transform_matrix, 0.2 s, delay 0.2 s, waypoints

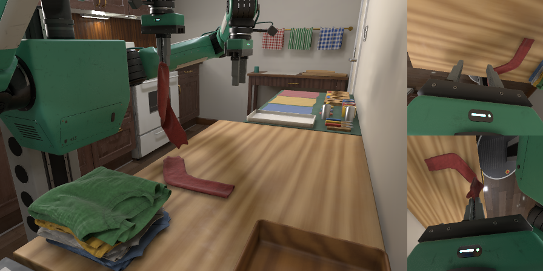R 324 106 301, 0 0 -100, -100 1 0, 3. L 492 260 239, 0 -1 -100, 0 -100 1, 56. Base. Camera 773 -576 352, -41 85 -32, 90 43 -1
right matrix: -0.005 -1.000 -0.003 0.324 -1.000 0.005 0.004 0.106 -0.004 0.003 -1.000 0.301; gripper: 0.003
left matrix: 1.000 0.004 -0.005 0.492 0.003 -1.000 -0.006 0.260 -0.005 0.006 -1.000 0.239; gripper: 0.056
base: 0.000 0.000 0.000

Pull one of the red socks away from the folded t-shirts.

right matrix: -0.006 -1.000 -0.003 0.324 -1.000 0.006 -0.012 0.106 0.012 0.003 -1.000 0.301; gripper: 0.000
left matrix: 1.000 -0.003 0.000 0.492 -0.003 -1.000 0.000 0.259 0.000 0.000 -1.000 0.239
base: 0.000 0.001 0.000
